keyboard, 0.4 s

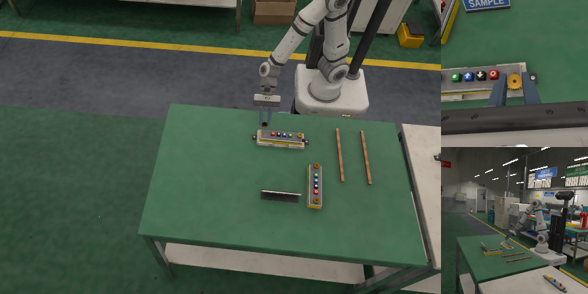R 197 1132 871, -7 64 -76, -99 1 11, 22. Base. Camera 1206, 0 83 55, 100 0 0

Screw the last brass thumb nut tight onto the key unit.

> a3 f4 s23 x22
